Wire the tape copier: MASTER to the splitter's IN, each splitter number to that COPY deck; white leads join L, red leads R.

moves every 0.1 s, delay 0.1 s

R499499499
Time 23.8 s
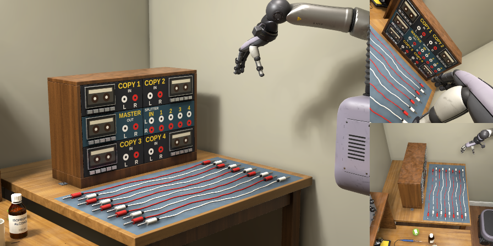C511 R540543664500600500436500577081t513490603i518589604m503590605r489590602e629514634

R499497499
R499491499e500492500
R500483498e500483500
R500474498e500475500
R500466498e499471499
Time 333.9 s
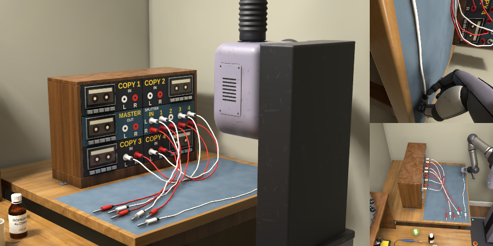C511 R568631685550573546433499574009t511525605i512557606m505536562r492534555e571531679

Rt501505500i501491499
Rt501505500i502489499
Rt501506500i502488499
Rt501505498i502489497
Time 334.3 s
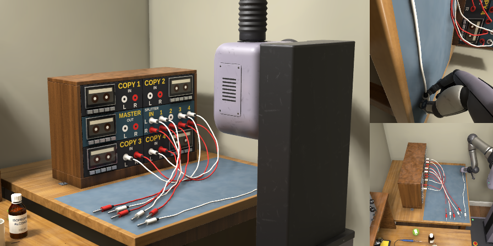C511 R567631685550573547433499574003t512530605i512554607m505536562r492534555e571531679

Rt502515494i504480492m500500498r500500499
Rt504524488i506471486m500500497r500500497
Rt503526487i506468484
R500496499m500500497r500500498
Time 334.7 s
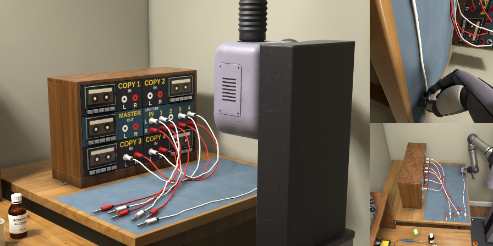C511 R567631685550573547433499574000t513532604i513553607m505537561r492534554e571531679

R498485500t503524488r500500498
R489471505m500500497r500500498
R474459511500498500500t502518493i504475490r500500498e487453495
R461453517500491501500t502511496i503483494m500500497r500500498e482446490
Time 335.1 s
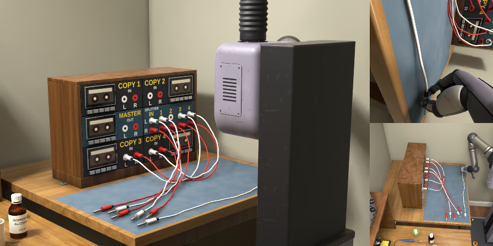C511 R567628686550573546433500574000t512532604i513552607m505537558r492534551e570527679

R452453520501481502500t502512496r500500498
R450456521501471504500i502483494m500500498r500501498
R450461521501465505500t502514495m500500498
R451464520500461506500
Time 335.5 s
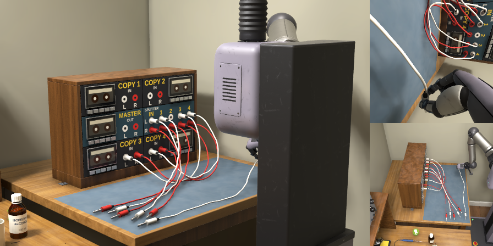C511 R553614692540574554422498562001t512530605i515551607m506537555r492534548e564509676

R452466519500460506500e497462479
R453467519500459506500t503516495i501483494m500501499r500501499
R454467519501459506500t504518493i502480492
R454468520501459506500t504521492i503478491
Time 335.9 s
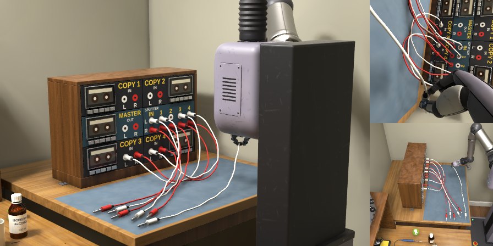C511 R537603699509576565403492524001t512530605i514551607m506537553r492535548e561496669

R454468520501458505500t504523490i503475489r500501500
R453468521501458505500t504520491i502478490
R453468522501458505500t503518493i503481493
R452470523501460505500t503514495i502484494
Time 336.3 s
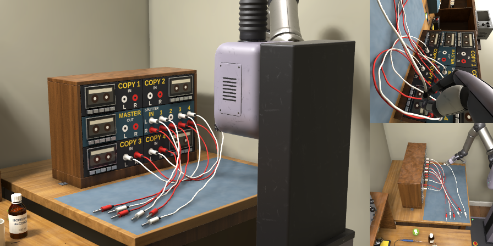C511 R521593706475575562403485479001t513531605i514551606m506538553r492536547e564491666

R451474525500461505500
R451485525499468504500
R455498525499477502500t503517494i502482493
R462509523500487501500t503520492i503479492
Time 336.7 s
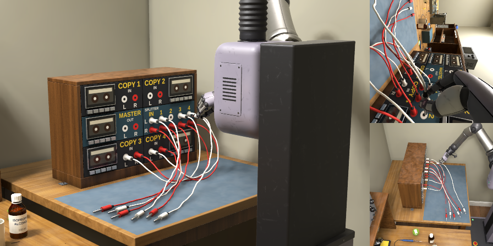C511 R504584714447572546422480441001t514530605i514551606m506538553r492536547e556495669

R469513520t503522491i503477490
R478512515t503525489i504475489
R487507508500500501500t502523490i504477490
Rt501514495i503484495r500500499
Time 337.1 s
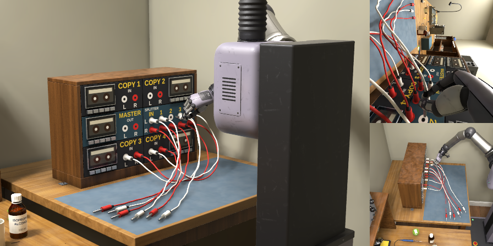C511 R493587721442572539429480432001t514531605i513551606m506538553r492536547e547505673

Ri502485495
Ri501484494
hold
hold
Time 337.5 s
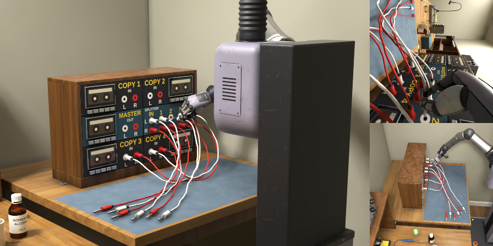C511 R492588722442571539429479433001t514531605i513551607m506538553r492536546e547506674

hold
hold
R501499499
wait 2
R499499503501495500500
R497499508501491500500t500514495r500500501
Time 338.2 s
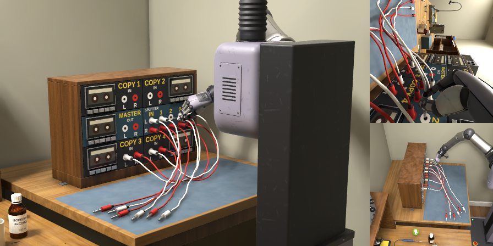C511 R492588722442571539429479433001t514531605i513551606m506538553r492536546e547506674

R493499511501491500500
R489498513
R487498512
R487498511
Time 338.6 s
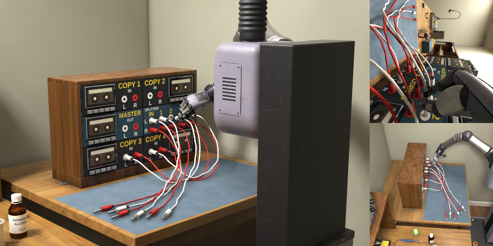C511 R490588725439571534435479427001t514531605i513551606m506538553r492536547e544511675

R491499508
Rt499515494i503483494
R496499503t499518493i504480493
Rt499520492i504478491
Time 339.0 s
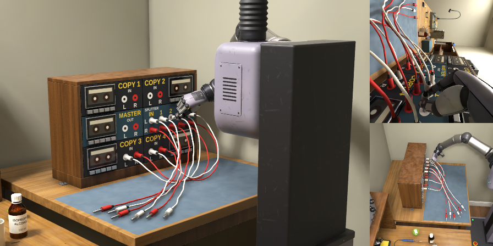C511 R488588728439571534436479426001t515531605i514551606m506538553r492536547e542514676

Rt499522490i501475488
Rt500524488i499472486
Rt501526487i504470485
hold
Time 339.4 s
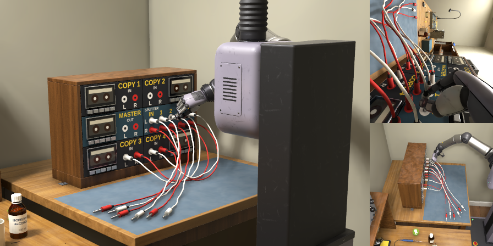C511 R488588728439571534435480426000t514531604i514551606m506538553r492536547e542514676

Rt501514495i502484494
R499498500t500499500i501500500
R500498499t500498500i500501500
Rt499497500i500502500
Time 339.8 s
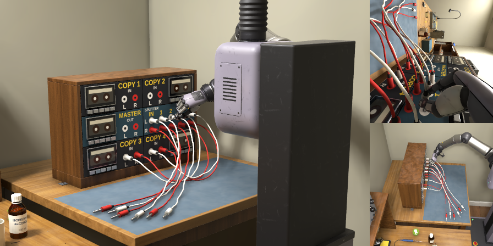C511 R488588728439571534435480426003t515530604i514553607m506538553r492536547e542514676

R503499495500503500500t500497500i500503500
R507500488499507500500t499495500i499504499m500500502r500499502
R508500485499509499500t499497500i499502499m500499506r500498505
R506500487t499498500i499500499m500498506r500498505
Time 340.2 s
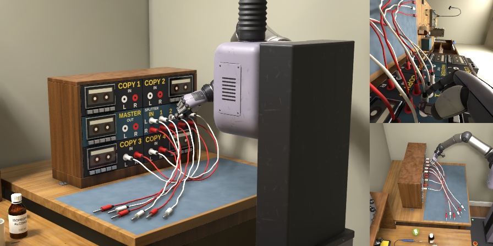C511 R489588726440571536433479429009t514526605i513556606m506538554r492536548e543512676

Ri500498500r500499505
Ri500498500m500499503r500500504
Rm500500502
Rm500500502r500500501
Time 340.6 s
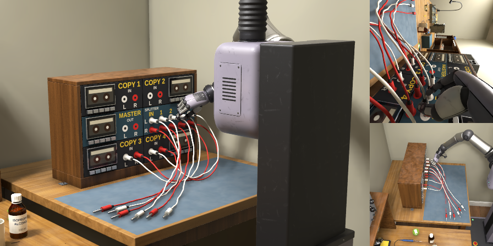C511 R490588724442572539429479432008t513525604i513555606m506535560r492534555e544508674

Rt499504500i500494500m500501502
Rt499505500i500493500
R500500499t500505500i501493500
Rt500505500i501493499
Rt500505500i501493499
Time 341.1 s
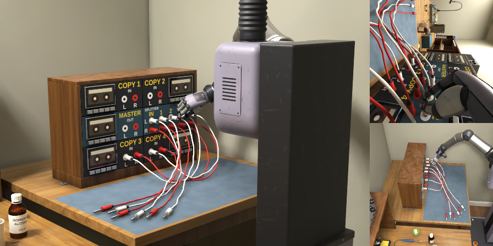C511 R490588724442572539429479432001t512529605i513549606m506536562r492534555e544508674

Rt500503499i500495499
Rt501509497i502489496m500500499r500500499
Rt502518493i504480492m500500497r500500497
Rt502520492i504479491
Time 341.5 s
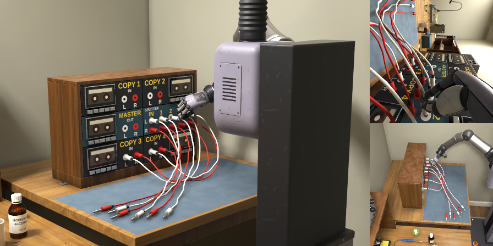C511 R490588724442572538429479432000t512530605i514546606m506536562r492534555e544508674

Rt502520492m500500497r500500498
Rm500500497r500500498
Rr500500498
R499499500m500500497r500500498
R495499503
R491499508m500500498r500500498
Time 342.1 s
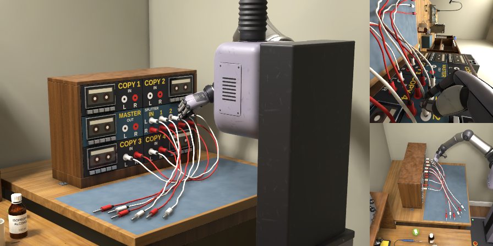C511 R490588724442572538429479432000t513531605i514545606m506537556r492534550e544508674

R487499512
R484499515m500501498r500501498
hold
R488501511
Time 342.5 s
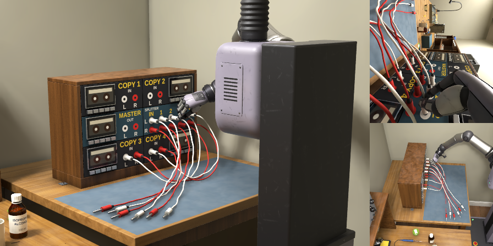C511 R489588726442572538429479432000t515531605i514545606m506537554r492534548e543511675

hold
Ri504479490r499501499
hold
hold
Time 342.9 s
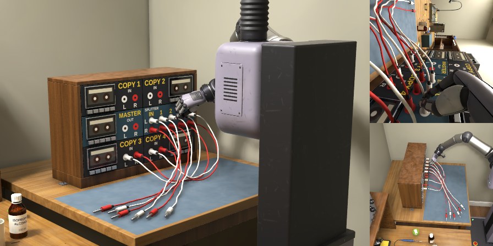C511 R487588727442572538430479432000t515531605i514545606m506538553r492535547e542512675

hold
hold
R496501502t499518493i503481492r500500501
R499501499t499509496i502492496m500499503r501499503
R500501498t498497499i499505499m500498506r500500505
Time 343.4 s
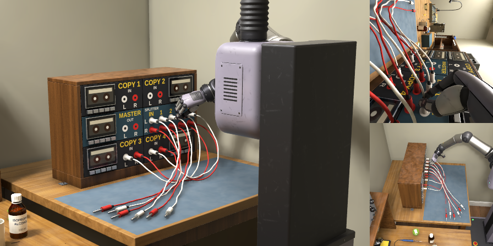C511 R487588727442572538430479432000t515531605i514545606m506537553r491536547e542512675

R502499497t497492500i498510499m500500506r500498507
R508492492t498492500i498511499m500500505r500498506
R514484485499501500500m500500502e515478494
R513482468493505499500i499503500m500500502
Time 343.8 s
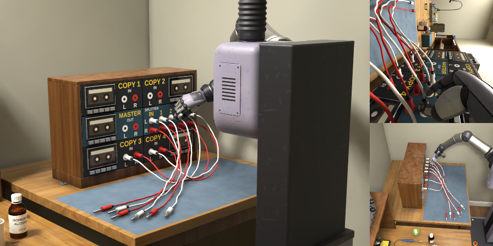C511 R488588726442572538429479432009t513524604i513555605m506536560r491534555e543510675

R507488451485510498500t500500501i500500501m499500502
R495500436477515497500t500501500
R484511427471519497500t500501500
R476519423467521496500
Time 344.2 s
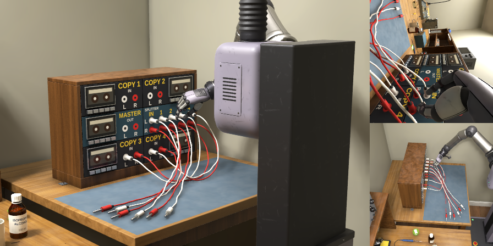C511 R490585711447579533422471445011t513523605i513556606m505536562r491533555e547499670

R473522422466522496500
R472524423465523496500
R470524424465523496500
R469525427465523496500
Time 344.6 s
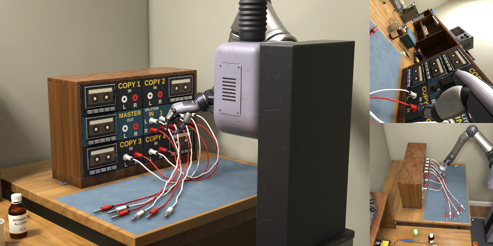C511 R482592687456589513411459479010t513523604i513556606m505536562r491533555e544495667

R466525429465522496500
R464525432466522496500
R462525434466523496500
R461525436466523496500
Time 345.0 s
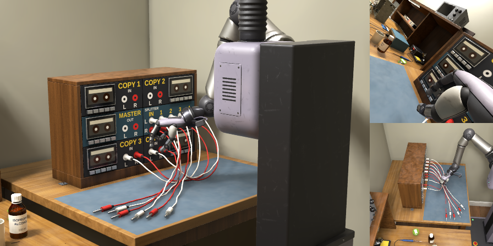C511 R471601664460591488409463517010t513523604i513556606m505536562r491533555e537500668

R459526438465523496500
R458527439465523496500
R457528441466523496500
R460532445469521496500
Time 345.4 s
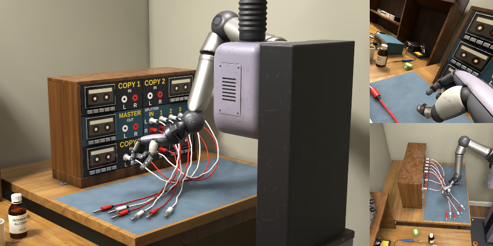C511 R458609644458584465416480551010t513523604i513556606m505536562r491533555e524510667

R464536451474518497500
R474537464483512498500
R483534477
R492523488
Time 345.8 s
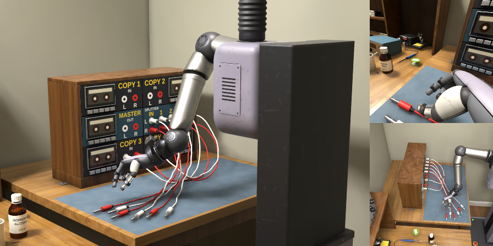C511 R446620629453574451427499568010t513523604i513556606m505536562r491533555e512525663

hold
hold
R500501499
hold
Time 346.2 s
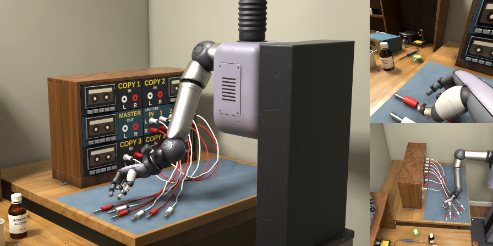C511 R445624627453573451428500569010t513523604i513556606m505536562r491533555e510531662

hold
R495503495
R490507491
R488512489499500500500
R488514489
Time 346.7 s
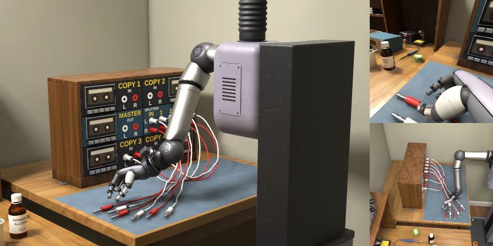C511 R443626625453573451428500569010t513523604i513556606m505536562r491533555e509532661

R491515491
R494514493
hold
R498505497
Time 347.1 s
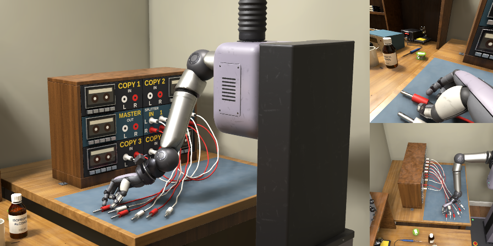C511 R440630623453573450428501569010t513523604i513556606m505536562r491533555e506537658

hold
hold
hold
Rt500504500i500494500
hold
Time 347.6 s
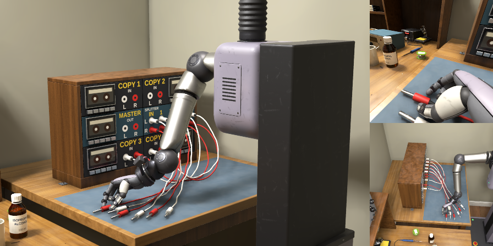C511 R440631622453573450428500569010t513523604i513556606m505536562r491533555e506539658

Rt499505500i500493500
Rt499504500i500493499
Rt499500500
Rt501509497i502488496m500500499r500500499
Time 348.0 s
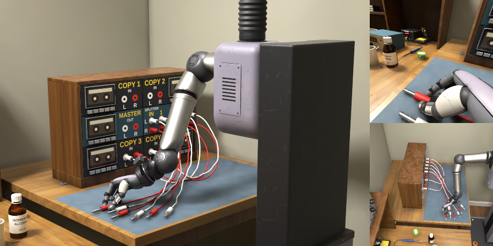C511 R440631622452573451428500569004t513527605i513551606m505536562r491533555e506539658

Rt502519492i504480491m501500497r500500498
Rt502527488i505474487r500500497
R501494500t502526488m500500497
R502483501i505475487m500500497r500500498
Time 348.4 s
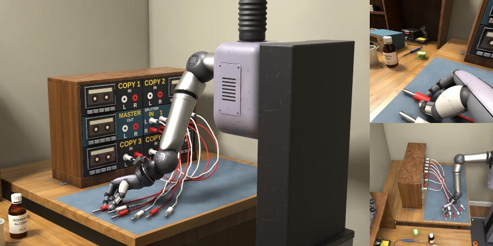C511 R440631622453573450428500569001t513528604i513548605m506536560r491533553e506539658

R504468506501502500500t502523490i504478489r500500498
R510454513501505500500t502515495i502485494m500500497r500500498
R516449523502513500500t502511496i502488495r500500498
R522452534503523500500m500500497r500501498
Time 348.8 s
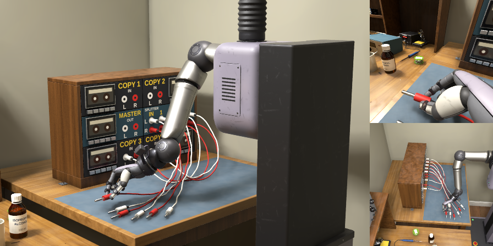C511 R442621625451573452430500571002t512528604i513549606m505537556r491533551e507531659

R525459541505532500500t503515495i503485494r500501498
R527466545506537500500t503518494i503483493m500501498r500501498
R527470547506539500500t503520492i503480491
R526472547506540500500t503522491i501478489r500501499
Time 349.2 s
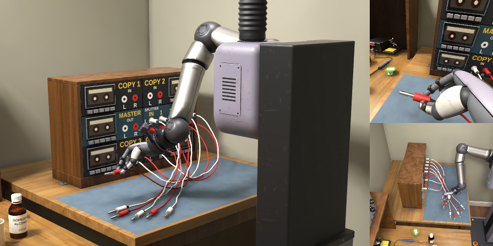C511 R449608638439575474457496590001t512529604i518549606m505537553r491535548e511518661

R525472548506540499500t506524489i501475487r500501499
R525472547506541499500t507525489r500501499
R524472547506541499500
R524473547506541500500
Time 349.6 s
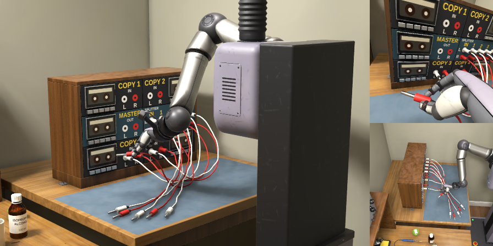C511 R457600655435576507499490600002t512529604i513548605m505538553r491536547e515511661

R523473548507540500500
R523473548507540500500
R520474549506540500500
R517477551506538500500t503524490i504478490
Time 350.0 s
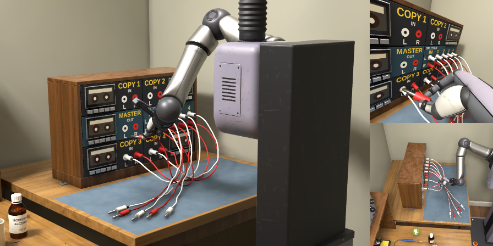C511 R465591671445574539542484589002t514528604i513548605m505538553r491536547e517508662

R508487549505532500500t503522491i504480491
R498499545503522499500t502514495i502487495m500501499
R489509538502513499500t502512496i502488496
R484514530
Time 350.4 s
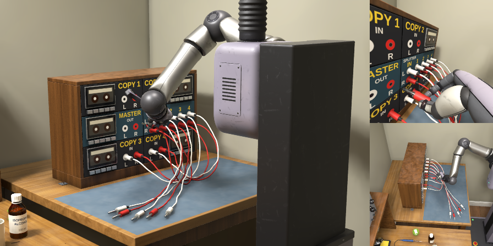C511 R468587688462572558569480570002t514529604i513549606m506538552r491536547e518510663

R486513521t501512496
hold
hold
R499500501t500512496
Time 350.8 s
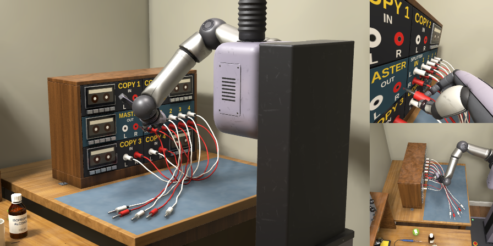C511 R464591695465572560571479567003t515528604i513549606m506538552r491536547e515515663

hold
hold
R497498502497498498500
R493497506495496496500
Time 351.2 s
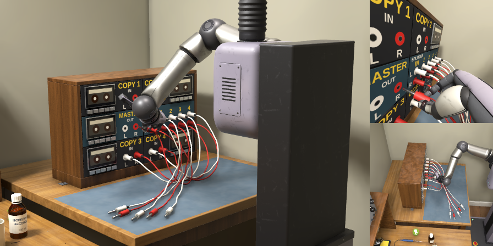C511 R463592695464572560571479568003t514529604i513550606m506538552r491536547e515515663

R490496510495496496500
R488497512
R487498512
R487499511
